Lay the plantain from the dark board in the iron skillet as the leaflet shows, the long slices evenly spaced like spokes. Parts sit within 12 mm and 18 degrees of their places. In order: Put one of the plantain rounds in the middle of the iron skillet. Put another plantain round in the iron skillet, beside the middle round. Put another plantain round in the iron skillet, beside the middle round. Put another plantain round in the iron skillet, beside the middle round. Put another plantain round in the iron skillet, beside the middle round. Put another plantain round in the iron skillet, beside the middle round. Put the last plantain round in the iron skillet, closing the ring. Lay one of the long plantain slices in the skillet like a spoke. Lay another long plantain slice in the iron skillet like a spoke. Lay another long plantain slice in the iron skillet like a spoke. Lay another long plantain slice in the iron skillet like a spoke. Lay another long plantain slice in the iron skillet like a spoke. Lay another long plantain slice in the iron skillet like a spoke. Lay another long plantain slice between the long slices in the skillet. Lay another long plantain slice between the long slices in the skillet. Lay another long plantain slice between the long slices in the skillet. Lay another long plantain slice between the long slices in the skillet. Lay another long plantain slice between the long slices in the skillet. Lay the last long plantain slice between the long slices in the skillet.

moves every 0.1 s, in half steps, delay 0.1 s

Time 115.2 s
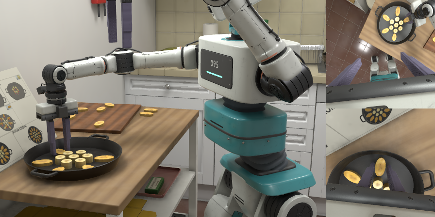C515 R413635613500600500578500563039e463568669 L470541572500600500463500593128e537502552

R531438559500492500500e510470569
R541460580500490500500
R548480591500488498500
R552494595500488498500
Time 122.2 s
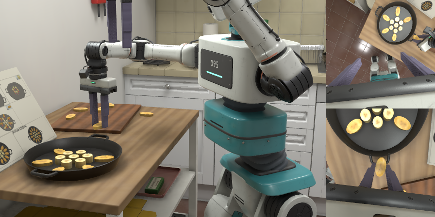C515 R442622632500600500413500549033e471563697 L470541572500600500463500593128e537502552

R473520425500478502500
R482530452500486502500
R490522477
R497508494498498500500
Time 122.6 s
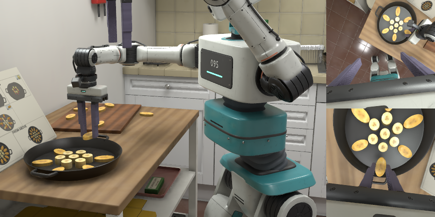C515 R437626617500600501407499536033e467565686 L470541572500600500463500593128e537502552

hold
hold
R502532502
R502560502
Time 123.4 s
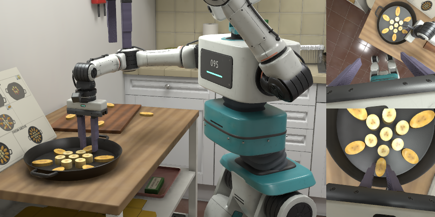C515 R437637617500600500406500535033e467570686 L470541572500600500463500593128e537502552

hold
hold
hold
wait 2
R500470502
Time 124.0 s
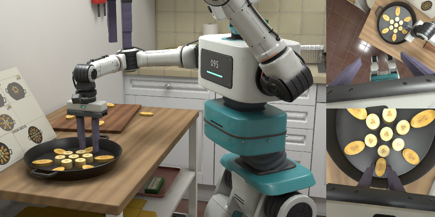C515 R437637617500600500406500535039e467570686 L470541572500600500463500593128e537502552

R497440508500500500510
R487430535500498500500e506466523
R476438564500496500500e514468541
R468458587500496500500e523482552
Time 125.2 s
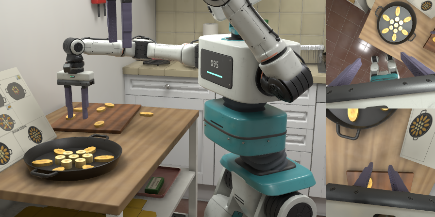C515 R417621669500600500403500526049e480563709 L470541572500600500463500593128e537502552

R460500603500496502500e511494511
R460500603500496502500e507494507
R461500601502494502500e500496498
R463502601502494500500e493496489
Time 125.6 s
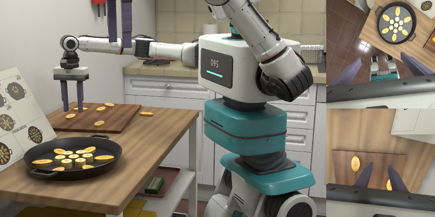C515 R410621689500600499403500522049e481563711 L470541572500600500463500593128e537502552

R463504597502494502500e484494482
R469514579502496502500
R477522556
R485516529
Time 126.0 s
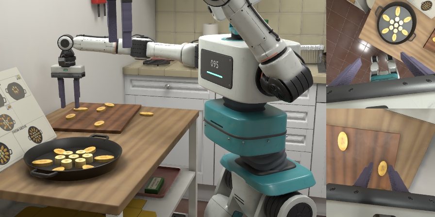C515 R403623709500600499402500519049e478562707 L470541572500600500463500593128e537502552

hold
hold
hold
R498530500
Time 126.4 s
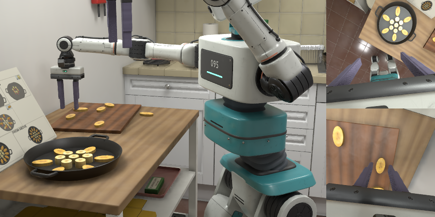C515 R402625711500600500402500519049e477562705 L470541572500600500463500593128e537502552

R496556500500502500500
R496550500
R498530498
R500512498
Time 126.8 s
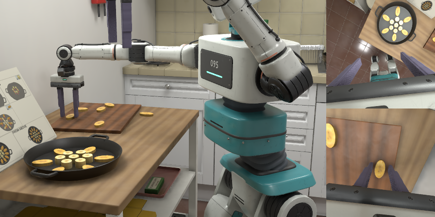C515 R401634711500600500402500520049e476566705 L470541572500600500463500593128e537502552

hold
hold
R500500500500500500481
hold
hold
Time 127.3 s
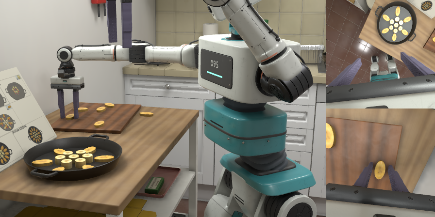C515 R401635711500600500402500520041e477566705 L470541572500600500463500593128e537502552

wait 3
R500500500500500500496
hold
hold
R500472498
R503446490
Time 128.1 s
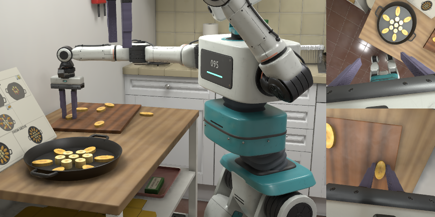C515 R402634711500600500402500520033e477566705 L470541572500600500463500593128e537502552

R510440461502498500500
R517448429502496498500
R520466409500494498500e507490507
R521486400498492498500e502492500
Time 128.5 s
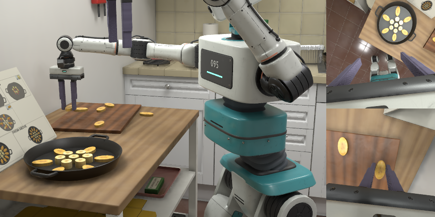C515 R404622700499600501402499518033e478563707 L470541572500600500463500593128e537502552

R524496396498492498500
R524500394498492498500
R524502392498492500500
R524502394498492500500
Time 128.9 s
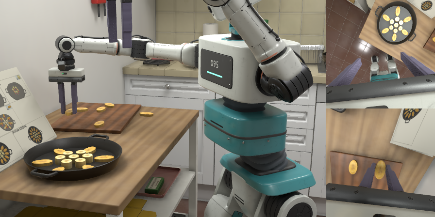C515 R409621677500600501401500512033e478562706 L470541572500600500463500593128e537502552

R524500396498492498500
R524500394500492498500e477498464
R524500394500492500500e478494458
R522500396498492500500e476496454
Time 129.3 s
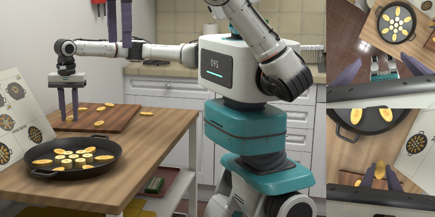C515 R415621650500600501400500505033e472562698 L470541572500600500463500593128e537502552

R522500396498492500500
R524500396500492500500
R524500396500492500500
R524500396498492500500
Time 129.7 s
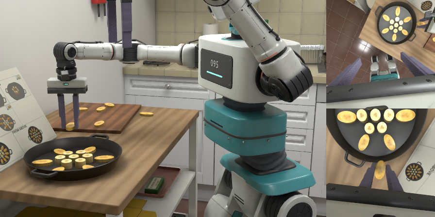C515 R419621630500600501400500500033e468563688 L470541572500600500463500593128e537502552

R524500396498492500500e482494430
R522500396500492500500
R522498394500492500500
R524500394498492500500
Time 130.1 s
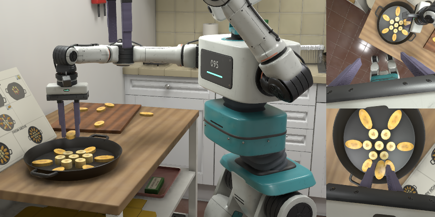C515 R425621604501600501400501493033e463562667 L470541572500600500463500593128e537502552

R524500396498492502500
R522502396500492502500
R522504396500492500500e513492407
R521508402498492500500
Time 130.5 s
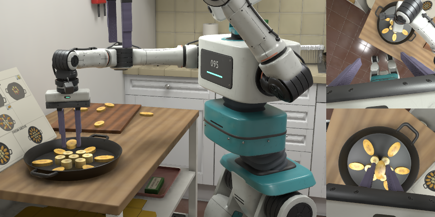C515 R430622581501600501401501487033e463562646 L470541572500600500463500593128e537502552

R517518423498494502500
R511530447
R505522472
hold
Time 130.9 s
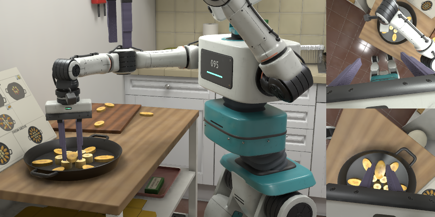C515 R433627568500600501401500484033e467563635 L470541572500600500463500593128e537502552

hold
hold
R500532500500498500500
R500562500
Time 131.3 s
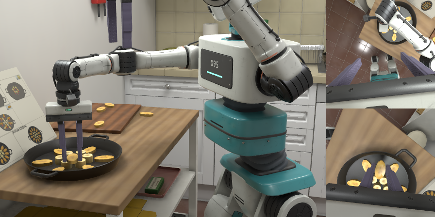C515 R433627568500600500401500484033e466563635 L470541572500600500463500593128e537502552

R498556502
R498532502500500500510
R500514500500500500506
hold
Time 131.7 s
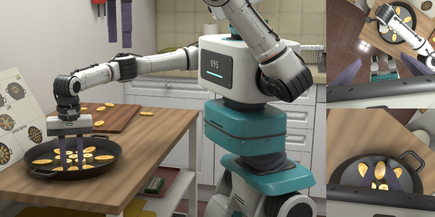C515 R432638568500600501401500483033e467569635 L470541572500600500463500593128e537502552

hold
hold
hold
hold
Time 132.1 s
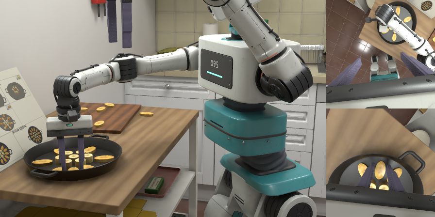C515 R432638568500600500401500483039e467569635 L470541572500600500463500593128e537502552

hold
R500468502
R501438510498500500510
R501430538496502500500e481464551
R500440568496504498500e480470583
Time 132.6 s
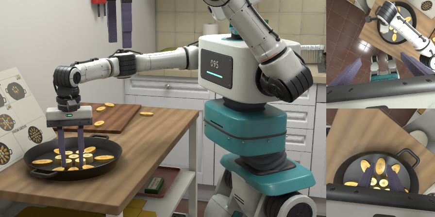C515 R433627572500600499401500484040e465564640 L470541572500600500463500593128e537502552

R498458592494508497500e482486611
R498480604492508497500e489500623
R500494608492508497500
R500500608492508497500
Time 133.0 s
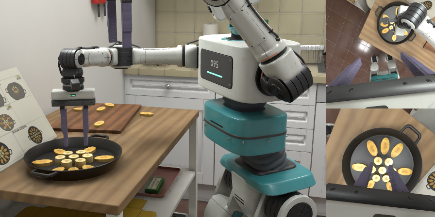C515 R432621593500600493401499489049e462563666 L470541572500600500463500593128e537502552

R500502608494508497500
R500502610494508497500
R500500610492508497500
R500500610492508497500
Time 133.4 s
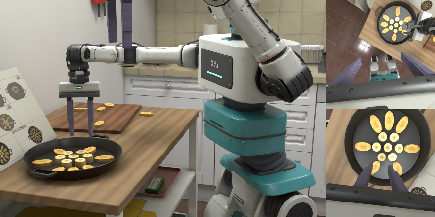C515 R432621617500599487400500496049e469566691 L470541572500600500463500593128e537502552

R498500608492508499500e548498591
R498500606494508499500e554492587
R500500608494508499500
R498500608492508499500
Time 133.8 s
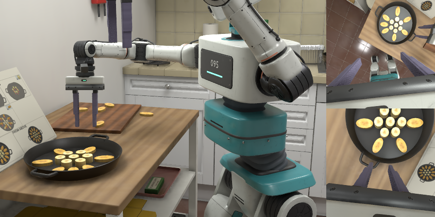C515 R432621638499598482400499501049e477565706 L470541572500600500463500593128e537502552

R498500608492508499500
R498500608492508499500
R498498608492508499500
R498500608494508499500
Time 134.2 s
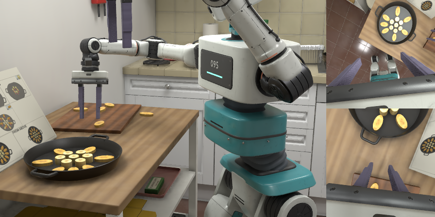C515 R431621665498597474400500508049e495565724 L470541572500600500463500593128e537503552

R496500608494508501500
R498500608494508501500
R498498608492508501500
R498498608492508501500
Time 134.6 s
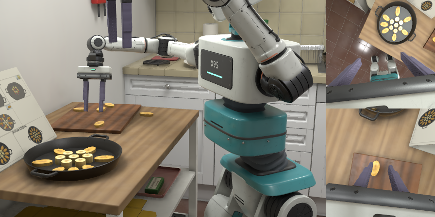C515 R431620686496595470401500513049e504563729 L470541572500600500463500593128e537503552

R498500608494510499500
R496500608494510501500
R496498608494508501500
R498498608494508501500
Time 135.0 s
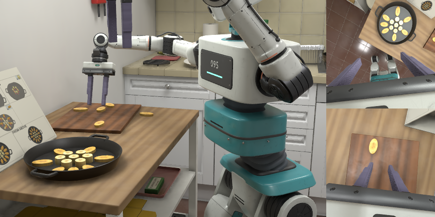C515 R431620710493593464402500520049e510562732 L470541572500600500463500593128e537503552

R496502606494508501500
R497506602494508501500
R498516584496506502500
R498524560
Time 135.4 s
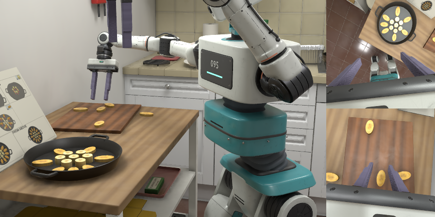C515 R430621733489591459403500526049e507563730 L470541572500600500463500593128e537503552

R497516532
hold
hold
hold
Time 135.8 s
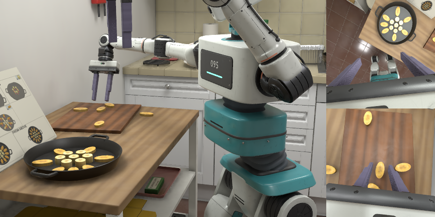C515 R430623739489591459403500526049e502564728 L470541572500600500463500593128e537503552

R498532502500502500500
R498558504
R498552502
R498530502
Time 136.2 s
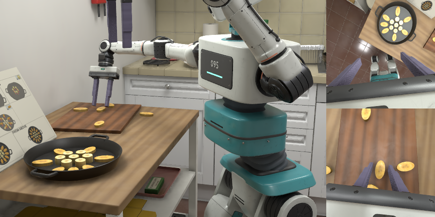C515 R430632740489591459404500527049e501566727 L470541572500600500463500593128e537503552

R500512500
hold
hold
R500500500500500500481
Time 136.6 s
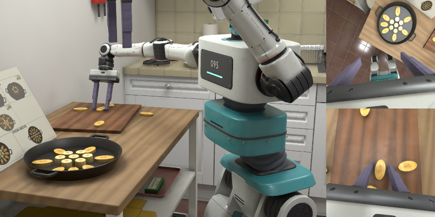C515 R430634740489591459404500527049e501567727 L470541572500600500463500593128e537503552

hold
hold
hold
hold
hold
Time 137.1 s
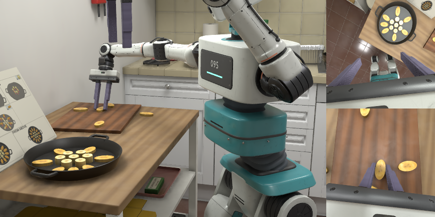C515 R430634740489591459404500527033e501567727 L470541572500600500463500593128e537503552

R500500500500500500496
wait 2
R500472498
R499446492500502500500
R495440465500504500500
R492448433500506500500
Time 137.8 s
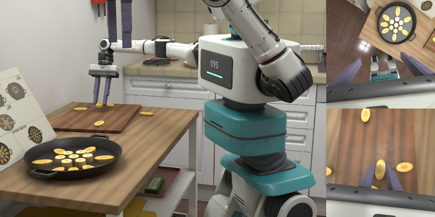C515 R429626738488591460404500528033e502565728 L470541572500600500463500593128e537503552

R488464411500508500500
R487482400498510500500
R485496396498512500500
R485500396498512500500
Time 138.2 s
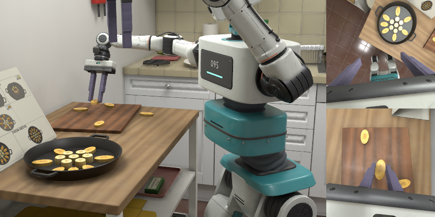C515 R426620715485591462407500536033e511562732 L470541572500600500463500593128e537503552

R485500396498512500500
R485500396498512502500
R487502396498510502500
R487502396498510500500
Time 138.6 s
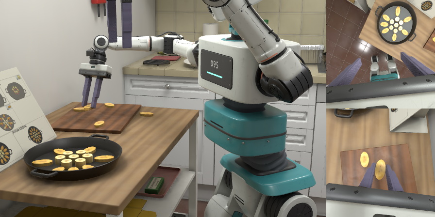C515 R423620695481591463410499543033e511562732 L470541572500600500463500593128e537503552

R485502396498512500500
R485500398498512500500
R487500398498510500500
R487500396500510500500
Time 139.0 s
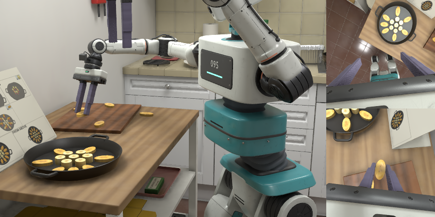C515 R420620673478591464414500551033e504564729 L470541572500600500463500593128e537503552

R485500396500512500500e449512469
R485500398500512500500
R485500398498512502500
R487502398498512500500
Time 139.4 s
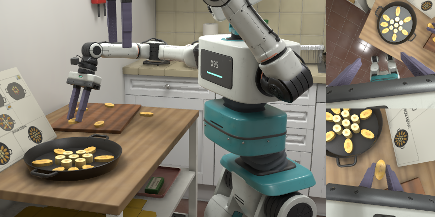C515 R417621647475591466419500559033e490568719 L470541572500600500463500593128e537503552

R485500398500512500500
R485500396500512500500
R487502396500512500500e448504435
R487502398500510502500
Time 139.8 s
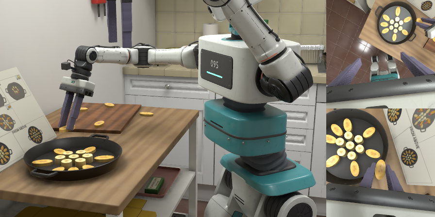C515 R414621624473591469425500566033e477570705 L470541572500600500463500593128e537503552

R485500398500510502500
R485500398500512500500
R487500398500512502500
R487502398498512502500
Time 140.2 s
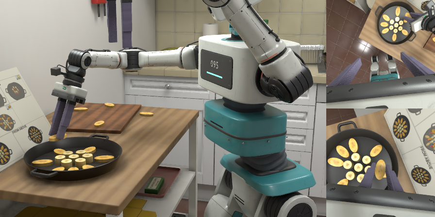C515 R411621604470591471430500572033e469571691 L470541572500600500463500593128e537503552

R487504400498510502500
R487506404500508502500
R489516423500508502500e489498423
R493524445
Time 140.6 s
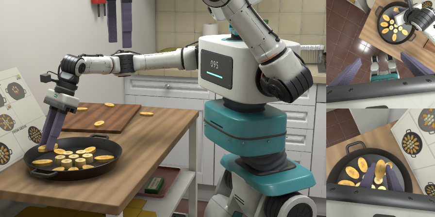C515 R408623583468591473436500577033e463572670 L470541572500600500463500593128e537503552

R496516474498502500500
R499506492
R500500500
hold
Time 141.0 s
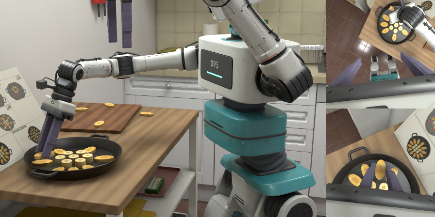C515 R408625577467591473437500578033e463572663 L470541572500600500463500593128e537503552

R500504500
R500532502
R502558502502500500500
R502554502
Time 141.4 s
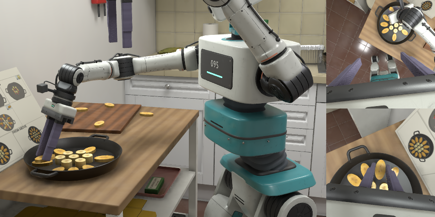C515 R408632578467591474437500578033e463575663 L470541572500600500463500593128e537503552

R500532500500500502510
R500514500500500502506
R500504500500500500500
hold
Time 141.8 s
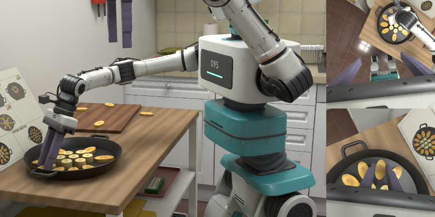C515 R408636578467591474437499578033e464577663 L470541572500600500463500593128e537503552

hold
hold
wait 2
R500470502
R501440510500502500510
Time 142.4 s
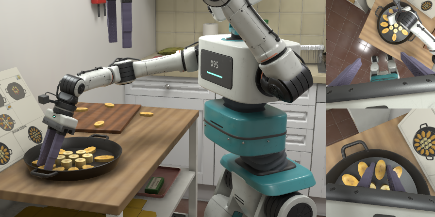C515 R408636578467591474437499578039e464577663 L470541572500600500463500593128e537503552

R498432542500506498500e497464534
R497444576502508496500
R497464598502510496500
R498484608502512496500
